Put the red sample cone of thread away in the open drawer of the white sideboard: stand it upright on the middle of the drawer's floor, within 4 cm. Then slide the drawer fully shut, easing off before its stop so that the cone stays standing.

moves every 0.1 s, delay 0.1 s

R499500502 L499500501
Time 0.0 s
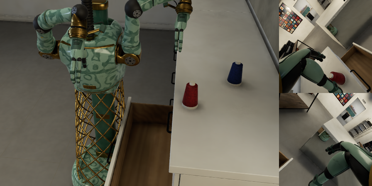C535 R449638482500600500485500401081t513490603i518589604m503590605e408615534 L538635532501600500515500599081t513510603i518411604m503411605e494604543

L502503498
L506508494500502500500
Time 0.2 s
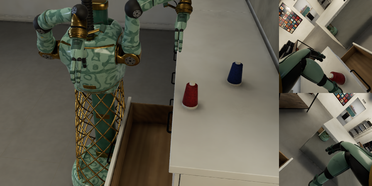C535 R449638482500600500485500401081t513490603i518589604m503590605e408615534 L538635532501600500515500599081t513510603i518411604m503411605e494604543

L511515488500503500500
L515520483500503500500
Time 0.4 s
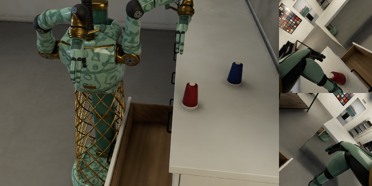C535 R449638482500600500485500401081t513490603i518589604m503590605e409615534 L540638530500600500517500599081t513510603i518411604m503411605e496604542

L517523480499503500500
L518524478499504500500
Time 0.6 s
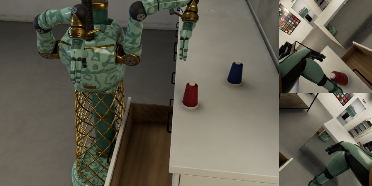C535 R449638482500600500485500401081t513490603i518589604m503590605e409615534 L544643525500600500519500598081t513510603i518411604m503411605e499605539

L517523479499504499500
L514520482499503499500
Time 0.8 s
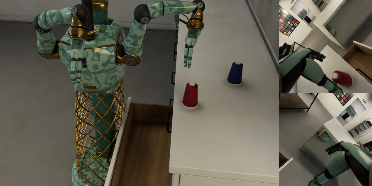C535 R449638482500600500485500401081t513490603i518589604m503590605e408615534 L548648520499600500523500597081t513510603i518411604m503411605e503607537

L511515486
L508511489500501499500
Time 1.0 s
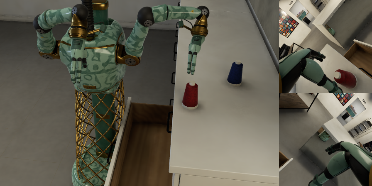C535 R449638482500600500485500401081t513490603i518589604m503590605e408615534 L551652516500600500524500597081t513510603i518411604m503411605e506608534

L504507494
hold
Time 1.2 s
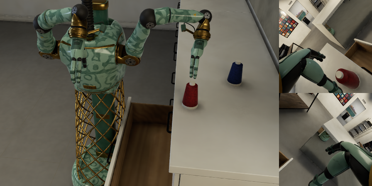C535 R449638482500600500485500401081t513490603i518589604m503590605e408615534 L553654513500600500525500597081t513510603i518411604m503411605e508610533

L499500501
hold
hold
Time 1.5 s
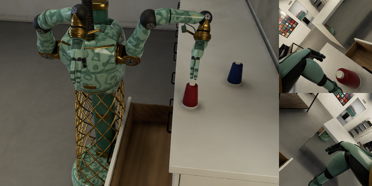C535 R449638482500600500485500401081t513490603i518589604m503590605e408615534 L553655513500600500525500597081t513510603i518411604m503411605e509610532

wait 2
L498499502
hold
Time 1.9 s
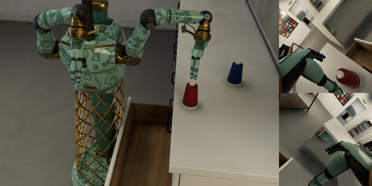C535 R449638482500600500485500401081t513490603i518589604m503590605e408615534 L553655513500600500525500597081t513510603i518411604m503411605e509610532

hold
L499500502
hold
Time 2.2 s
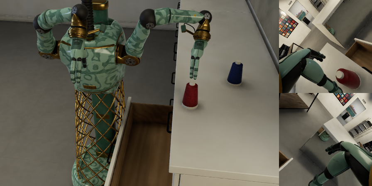C535 R449638482500600500485500401081t513490603i518589604m503590605e408615534 L553655513500600500525500597081t513510603i518411604m503411605e508610533

L499502501t500496501i500505501m500505500
L499511501
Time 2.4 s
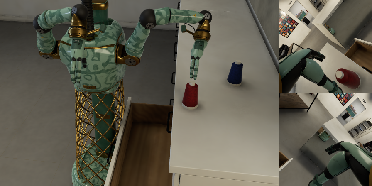C535 R449638482500600500485500401081t513490603i518589604m503590605e408615534 L553655513500600500525500597081t513510603i518411604m503411605e508610533

L499522501t500496501i500506501m500505500
L500531501t500494500i500505500m500505500
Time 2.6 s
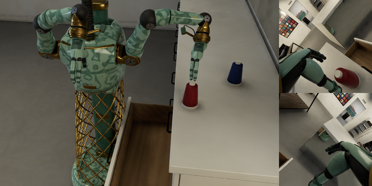C535 R449638482500600500485500401081t513490603i518589604m503590605e408615534 L553658513500600500525500597079t513507604i518416605m503415605e508610532

L500536501t500494500i500505500m500505500
L499533502i500504500m500505500
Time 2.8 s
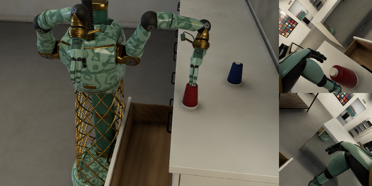C535 R449638482500600500485500401081t513490603i518589604m503590605e408615534 L553666513500600500525500597073t513503605i518419606m503418605e510611531

L499525502t500495500i500504500m500505500
L499517501t500495500i500504500m500505500
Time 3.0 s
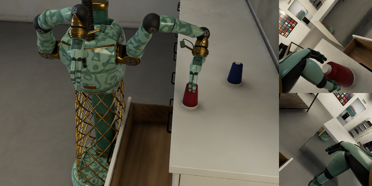C535 R449638482500600500485500401081t513490603i518589604m503590605e408615534 L553673513500600500525500597067t513501604i518422606m504421605e511613529

L499510501t500495500i500504500m500505500
L499505501t500495500i500504500m500505500
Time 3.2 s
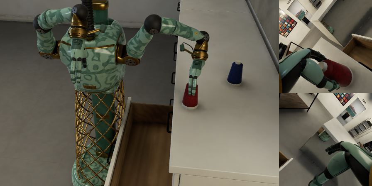C535 R449638482500600500485500401081t513490603i518589604m503590605e408615534 L553676513500600500525500597061t513497604i518424605m504424605e512613528

Lt500495500i500504500m500505500
Lt500495500i500504500m500505500
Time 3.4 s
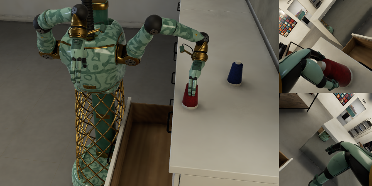C535 R449638482500600500485500401081t513490603i518589604m503590605e408615534 L553677513500600500525500597056t513495604i518427605m504427605e513614528

Lt500495500i500504500m500505500
Lt500495500i500504500m500505500
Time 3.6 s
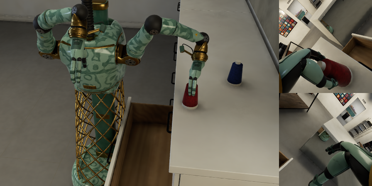C535 R449638482500600500485500401081t513490603i518589604m503590605e408615534 L553677513500600500525500597050t513492604i518429605m504430605e513614528

Lt500496500i500505500m500505500
Lt500496500i500505500m500505500
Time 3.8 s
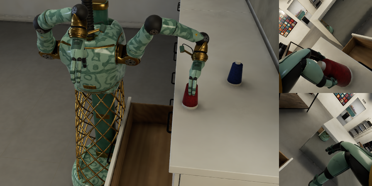C535 R449638482500600500485500401081t513490603i518589604m503590605e408615534 L553677513500600500525500597045t513489604i518432605m504433605e513614528

Lt499500500i500501500m500501500
Lt500492499i500504499m500502499
Lt501484498i500508499m500504499
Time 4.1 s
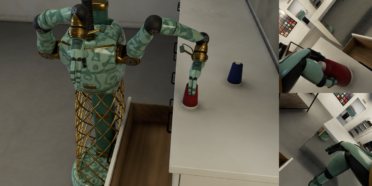C535 R449638482500600500485500401081t513490603i518589604m503590605e408615534 L553677513500600500525500597043t513489605i518433606m504434605e513614528

Lt502480496i500512498m500506498
hold
L498497501t501481496i499514498m500508498
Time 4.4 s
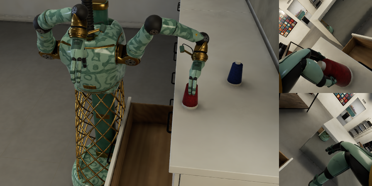C535 R449638482500600500485500401081t513490603i518589604m503590605e408615534 L553677513500600500525500597041t513487604i518433605m503434605e513614528

L496491500500501500500m500508499
L491484499500502500500
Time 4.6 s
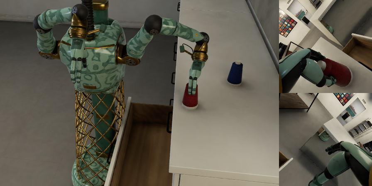C535 R449638482500600500485500401081t513490603i518589604m503590605e408615534 L553677513500600500525500597040t513486604i518433605m503435605e512614528

L479480497500504500500
L467480494499506500500
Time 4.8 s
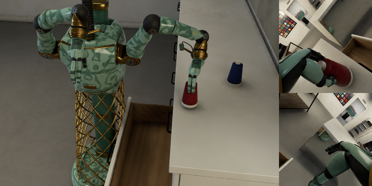C535 R449638482500600500485500401081t513490603i518589604m503590605e408615534 L552673513500600500526500596040t513487604i517434605m503435605e510613528

L457487491500507500500
L451497487500508500500
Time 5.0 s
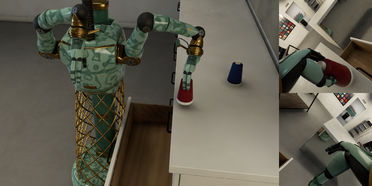C535 R449638482500600500485500401081t513490603i518589604m503590605e408615534 L545669511501600500531500595040t513487604i517434605m503435605e503611528

L451508484500509501500
L455518483500508501500
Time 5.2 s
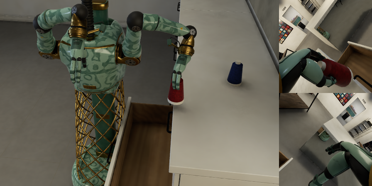C535 R449638482500600500485500401081t513490603i518589604m503590605e408615534 L534668508501600500536500593040t513487604i517434605m503435605e494610527

L464530482500506501500
L473540482
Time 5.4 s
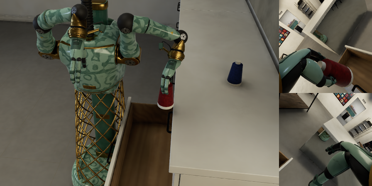C535 R449638482500600500485500401081t513490603i518589604m503590605e408615534 L525672504501600500542500591040t513487604i517434605m503435605e486612525

L483546484
L491549487499498500500
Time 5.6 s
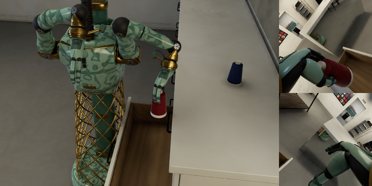C535 R449638482500600500485500401081t513490603i518589604m503590605e409615534 L518681500501600500544500590040t513487604i517434605m503435605e483615521

L495552490499495500500
L497553494500494500500
